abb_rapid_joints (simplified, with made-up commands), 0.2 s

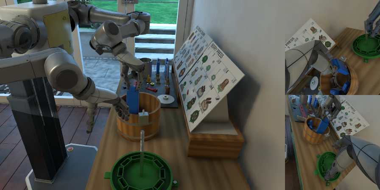R joints -10 88 12 131 97 -56 -11, 461 -409 1055, 0 0 -100, 68 73 0, 104, tips 9 -10 133, 25 112 135, 6 113 135, -11 113 131. L joints 87 14 -78 114 49 -98 106, 509 -185 1069, 0 -1 -100, -99 16 0, 11, tips 15 -31 134, 16 -68 136, 7 -48 68, -11 -47 60. Torso joints 774. Base. Camera 653 -925 1463, -12 86 -50, 99 15 2
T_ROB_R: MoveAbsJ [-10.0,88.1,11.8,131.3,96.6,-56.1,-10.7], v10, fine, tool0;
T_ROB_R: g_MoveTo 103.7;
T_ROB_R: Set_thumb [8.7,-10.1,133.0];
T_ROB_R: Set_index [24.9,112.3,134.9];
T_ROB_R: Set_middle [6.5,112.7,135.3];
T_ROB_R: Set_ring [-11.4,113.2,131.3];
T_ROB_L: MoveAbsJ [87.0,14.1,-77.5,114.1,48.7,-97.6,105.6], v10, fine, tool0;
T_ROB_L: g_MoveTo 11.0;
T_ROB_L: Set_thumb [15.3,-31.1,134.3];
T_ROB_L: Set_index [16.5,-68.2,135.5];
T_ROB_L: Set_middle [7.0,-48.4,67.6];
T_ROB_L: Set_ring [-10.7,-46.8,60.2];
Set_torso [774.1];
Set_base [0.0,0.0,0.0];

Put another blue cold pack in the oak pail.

T_ROB_R: MoveAbsJ [-10.0,88.1,11.6,131.3,96.5,-56.0,-10.8], v10, fine, tool0;
T_ROB_R: Set_thumb [8.8,-9.9,133.1];
T_ROB_R: Set_index [24.9,112.2,134.9];
T_ROB_R: Set_middle [6.5,112.7,135.4];
T_ROB_R: Set_ring [-11.4,113.0,131.4];
T_ROB_L: MoveAbsJ [84.2,13.8,-81.0,113.7,44.6,-95.3,107.0], v200, fine, tool0;
T_ROB_L: g_MoveTo 0.0;
T_ROB_L: Set_thumb [16.2,-43.5,131.2];
T_ROB_L: Set_index [17.9,-56.5,132.6];
T_ROB_L: Set_middle [6.9,-48.4,67.5];
T_ROB_L: Set_ring [-10.7,-46.9,60.2];
